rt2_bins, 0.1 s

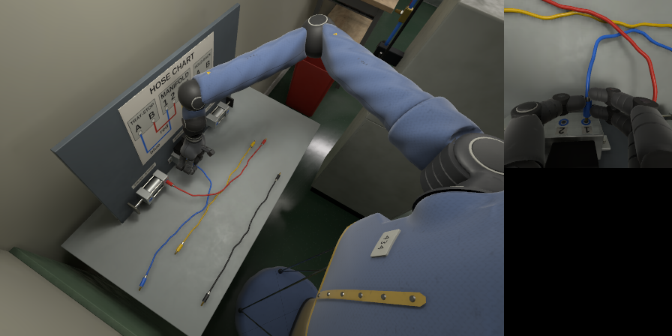R 735 -198 70, 0 10 -100, 0 100 10, 4, tips 0 -15 158, 15 9 161, -15 14 160. Base. Camera 383 207 1011, 13 -49 -86, -86 -49 15

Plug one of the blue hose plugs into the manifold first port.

0 130 128 128 128 128 128 255 128 128 128 128 128 128 128 128 128 128 128 128
